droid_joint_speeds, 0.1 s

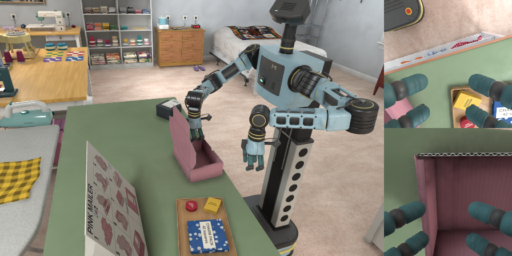R joints 55 7 -63 76 50 -99 -37, 489 -2 946, 0 -1 -100, -7 100 -1, 39, tips 18 -29 113, 19 27 111, -19 26 111, -19 -28 113. L joints 112 87 -121 123 -94 82 108, 376 355 1019, 0 0 -100, 31 95 0, 37, tips 19 27 111, 19 -26 111, -19 -27 111, -19 26 111. Torso joints 797. Base. Camera 874 1073 1655, -29 -82 -49, -95 31 4

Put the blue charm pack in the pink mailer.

[-0.01, 0.63, -0.04, 0.96, 0.36, -0.24, 0.20, 0.66, 0.000, 0.020, -0.014, 0.000, 0.000, 0.000, 0.000, 0.000, 0.000, 0.000, 0.000, 0.000, -0.01, -0.02, -0.01, -0.02, 0.00, -0.02, 0.00, 0.67, 0.000, 0.000, 0.000, 0.000, 0.000, 0.000, 0.000, 0.000, 0.000, 0.000, 0.000, 0.000, 0.005, 0.000, 0.000, 0.00]
